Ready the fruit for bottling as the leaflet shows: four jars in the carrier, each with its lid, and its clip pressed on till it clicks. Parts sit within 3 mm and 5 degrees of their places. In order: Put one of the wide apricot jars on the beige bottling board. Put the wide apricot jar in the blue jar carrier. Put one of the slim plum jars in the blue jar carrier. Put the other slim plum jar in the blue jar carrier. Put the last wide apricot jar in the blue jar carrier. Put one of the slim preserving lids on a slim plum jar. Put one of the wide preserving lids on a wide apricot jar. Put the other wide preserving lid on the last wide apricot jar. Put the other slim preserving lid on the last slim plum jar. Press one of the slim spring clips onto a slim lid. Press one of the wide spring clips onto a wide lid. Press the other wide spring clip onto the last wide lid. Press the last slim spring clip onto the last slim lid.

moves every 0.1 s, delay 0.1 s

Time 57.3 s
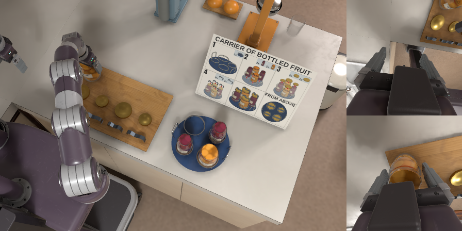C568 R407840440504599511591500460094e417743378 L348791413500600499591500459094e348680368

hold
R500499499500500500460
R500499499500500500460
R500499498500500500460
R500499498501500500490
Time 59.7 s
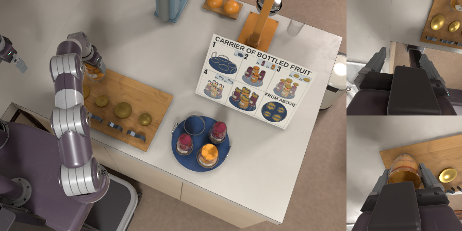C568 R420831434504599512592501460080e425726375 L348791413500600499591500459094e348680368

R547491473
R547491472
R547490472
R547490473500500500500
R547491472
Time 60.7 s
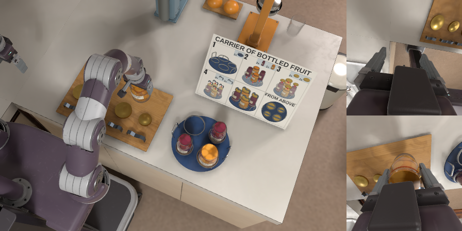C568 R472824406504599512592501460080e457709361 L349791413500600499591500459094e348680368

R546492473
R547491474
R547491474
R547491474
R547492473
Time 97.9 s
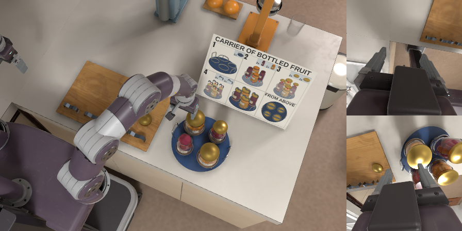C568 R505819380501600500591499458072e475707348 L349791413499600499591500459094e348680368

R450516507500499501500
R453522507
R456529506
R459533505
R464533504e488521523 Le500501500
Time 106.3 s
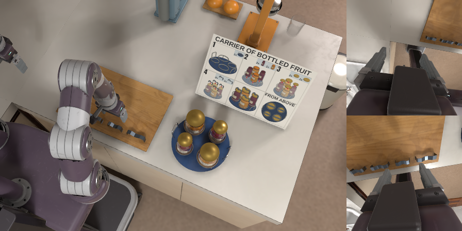C568 R437827381502600502592499460079e433705358 L348791413499600499591500459094e348680368

R451514517501500500500
R451514517
R451514517502499501500
R451514517
R452513516
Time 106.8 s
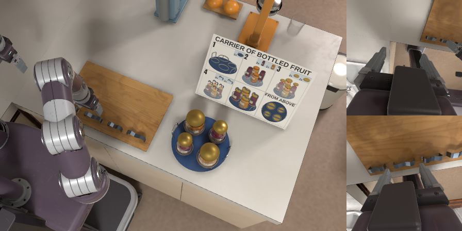C568 R409835390503600503592499460079e414715362 L348791413500600499591500459094e348680368

R456512515
R463511513
R473508509
R484504505
R493501502
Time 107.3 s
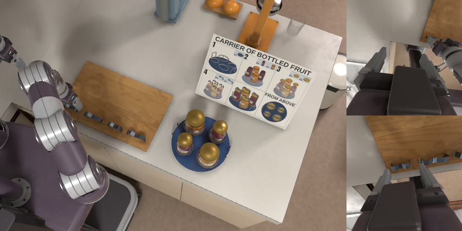C568 R390841397502600503592499460079e403723364 L348791413500600499591500459094e348680368

hold
hold
hold
hold
hold
hold
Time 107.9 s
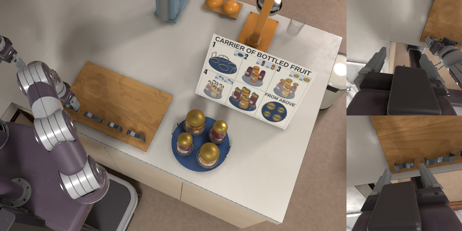C568 R388841398502600504592500460079e403724364 L348791413500600499591500459094e348680368

R502500498
hold
R501499499
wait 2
R500505499
R499512499
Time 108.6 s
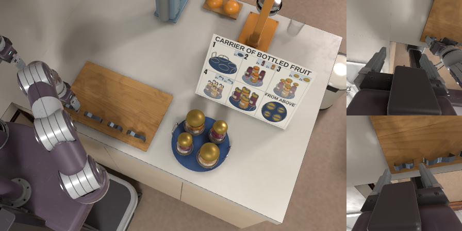C568 R389841398502600504592500460079e403724364 L348791413500600499591500459094e348680368

R499519499500501500500
R500522499
R501518499
R501512498
hold
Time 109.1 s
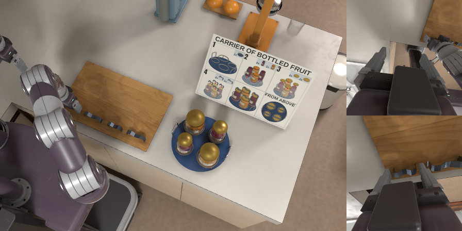C568 R388851398502600503591500460079e402733367 L348791413500600499591500459094e348680368

hold
R500499499
R500499499500500500460
R500499499500500500460
R501499499500500500460
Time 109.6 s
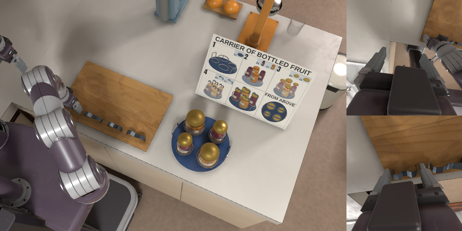C568 R388852398502600503591500460064e402733367 L348791413500600499591500459094e348680368

R501499499501500500490
R501499498501500500490
R500499498500500500490
hold
hold
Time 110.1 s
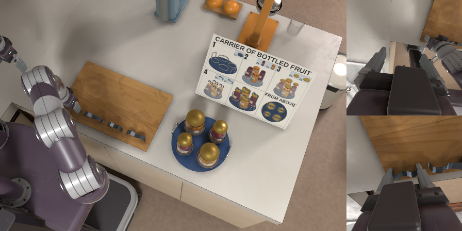C568 R388852398502600504591500459063e402733366 L348791413500600499591500459094e348680368

hold
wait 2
R501493499
R502485499
R506474498
R513468496
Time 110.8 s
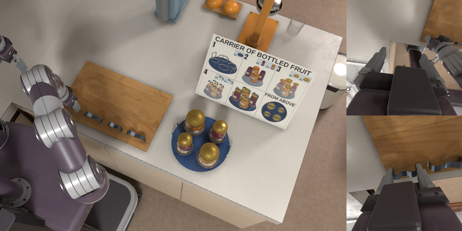C568 R389848398502600504591500460063e403727365 L348791413500600499591500459094e348680368

R528472493
R543479490
R551485488
R554488487
R555489486
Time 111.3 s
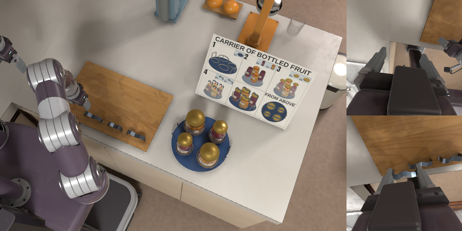C568 R409836394501600504591501460063e418714363 L348791413500600499591500459094e348680368

R555489487
R555489487
R555489487
R554489487
R555489487
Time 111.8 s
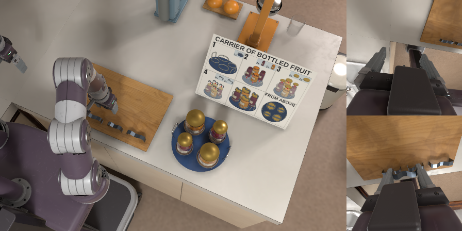C568 R439830388501600504591501460063e439707360 L348791413500600499591500459094e348680368

R555488488
R555489488
R555489487500501500500
R555489487
R555489487
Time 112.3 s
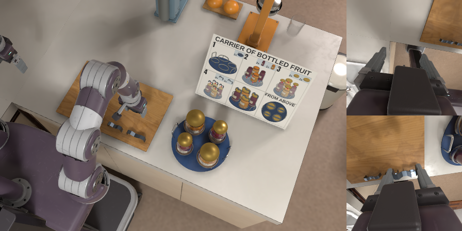C568 R469824382500600505591501459063e458703352 L348791413500600499591500459094e348680368

R555489487
R554489488
R554489488
R555489488
R555490487
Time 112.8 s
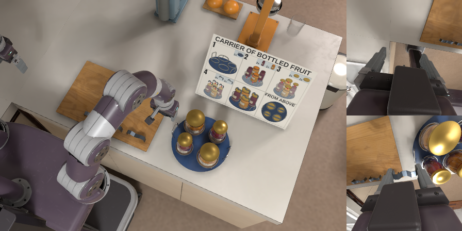C568 R498818376501600504591501459063e474703344 L349791413500600499591500459094e348680368

R555491487
R555491488
R556491488
R555492488
R550493488
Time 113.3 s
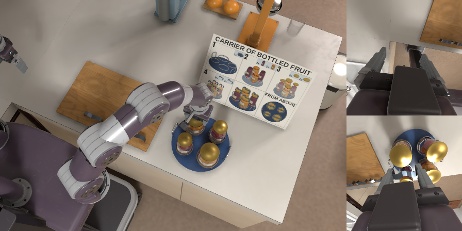C568 R528813370501600504591501459063e488710338 L349791413500600499591500459094e348680368

R544494489
R532496492
R519497495
R509498498
hold
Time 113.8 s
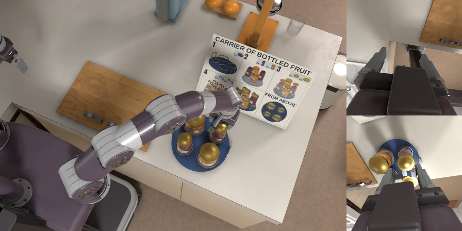C568 R547811366501600504591500459063e495716336 L349791413500600499591500459094e348680368

hold
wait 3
R498499499
hold
hold
R498498499
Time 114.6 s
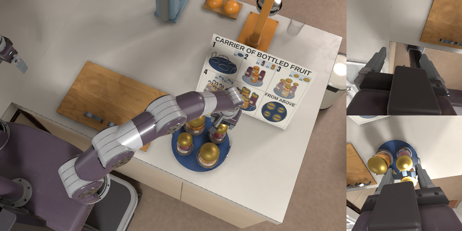C568 R547811366502600504591500459063e495716336 L349791413499600499591500459094e348680368

hold
hold
R499504500
R499509500
R499515500
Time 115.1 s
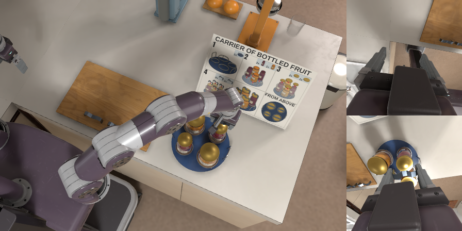C568 R546813366501600504591500459063e495717336 L349791413500600499591500459094e348680368

R499518500
R499518500
R499515500
R499514499
R498513499
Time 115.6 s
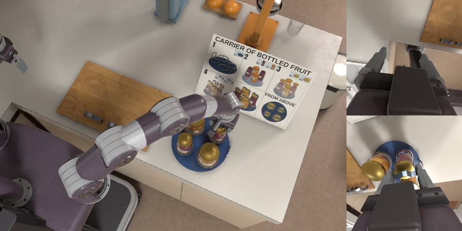C568 R546823367501600504591500459063e498724337 L349791413500600499591500459094e348680368

R498511499
R498513499
R499514499
R499512500
R499508500
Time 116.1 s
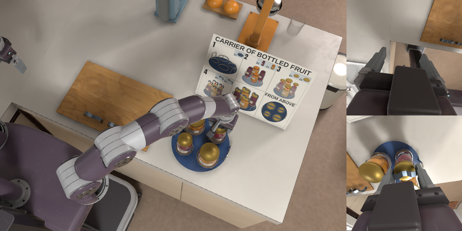C568 R546824367503600504591499459063e498725338 L348791413500600499591500459094e348680369

R499504500
R499499500
R499495500
hold
R498495499
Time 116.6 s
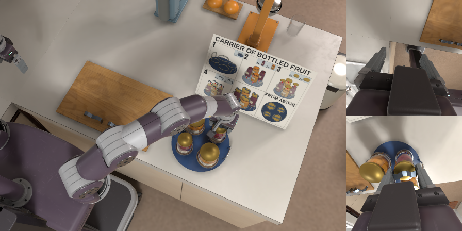C568 R547824367501600504591500459063e497724338 L349791413499600499591500459094e348680368

hold
hold
hold
hold
R499496500
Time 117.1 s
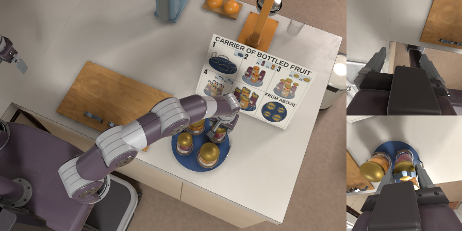C568 R546823367502600504591500459063e497723337 L349791413499600499591500459094e348680368

R499496500
hold
R499498500
R499500500
R498502499500500500515
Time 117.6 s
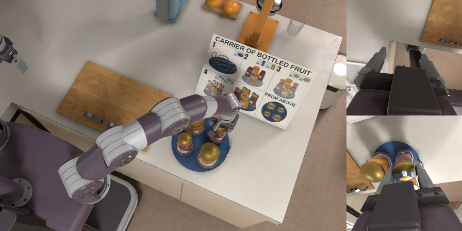C568 R547824367502600504591500459063e498724338 L349791413499600499591500459094e348680368

R498501499
hold
hold
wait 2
R499494499
R499486499
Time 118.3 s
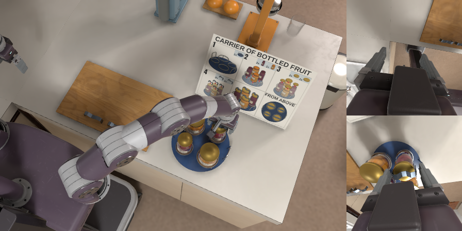C568 R546824367501600504591500459078e497724338 L349791413499600499591500459094e348680368

R498476499
R496469500
R489471500
R478480500
R465491500
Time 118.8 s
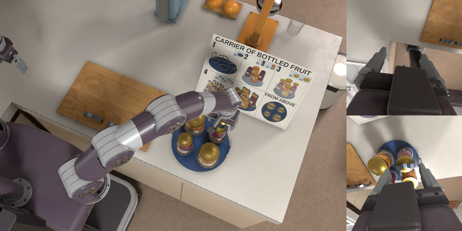C568 R543811367502600504591500459078e492712336 L349791413499600499591500459094e348680368

R455500499499500501516
R449503499498500501500
R447504499497500502500
R446504499497500502500
R446505499496500502500
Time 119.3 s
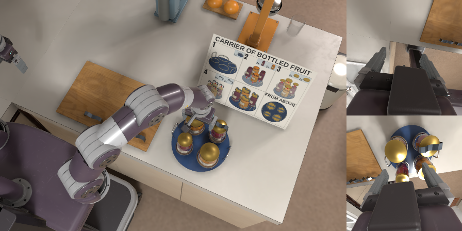C568 R518812367501600501591499459094e479702338 L349791413499600499591500459094e348680368

R447505499496499503500
R447505499496499503500
R448508499497500502500
R449512498497500502500
R451519498497500503500
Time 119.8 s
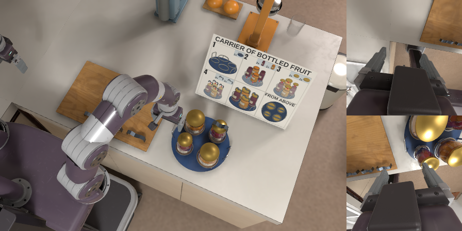C568 R490816366499600494591499459094e467699343 L349791413499600499591500459094e348680368

R454525499497500503500
R458531499498500502500
R463535499498500501500
R470535498
R476531499500500501500
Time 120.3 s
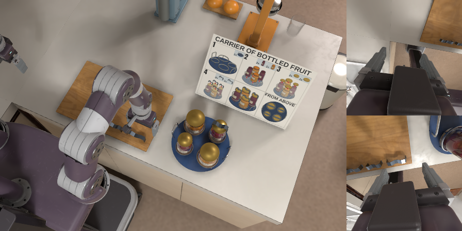C568 R467832366496599489591499459094e460710355 L349791413499600499591500459094e348680368

R483522499
R490513499
R496506498
R499502498
hold
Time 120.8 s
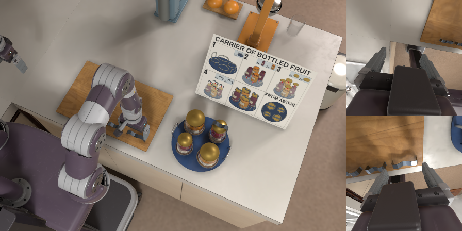C568 R461841366496599489591499459094e458716359 L348791413500600499591500459094e348680368

hold
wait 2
R500500500
R501500500
hold
R500499499
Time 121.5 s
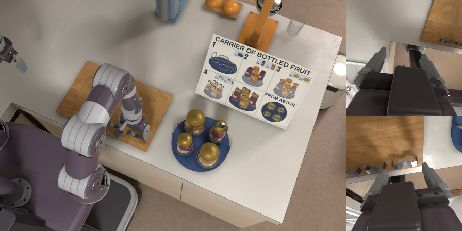C568 R461841366495599489591500459094e458716359 L349791413500600499591500459094e348680368

hold
hold
R500505498
R500512498
R500520498
R500523498
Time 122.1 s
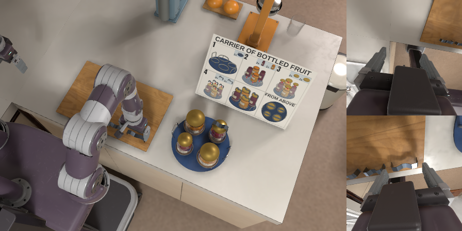C568 R461846366495599489591500459094e459721361 L348791413500600499591500459094e348680368

R500519499
R500512499501499500500
R500505498
hold
hold
